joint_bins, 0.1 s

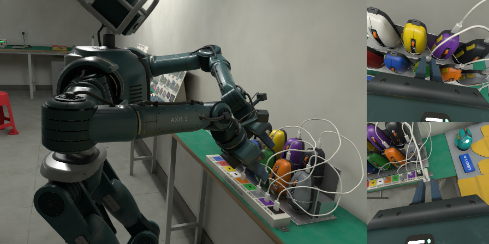R joints 107 80 -108 121 77 -46 22, 491 -290 974, 63 29 -72, 42 -91 0, 15. L joints 105 -1 -112 83 64 -86 113, 562 -9 957, 65 30 -69, 42 -91 1, 11. Torso joints 347. Base. Camera 331 -1032 1307, -5 96 -28, 99 7 7

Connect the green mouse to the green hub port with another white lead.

128 128 128 128 128 128 128 0 127 128 128 128 127 128 129 0 128 128 128 128
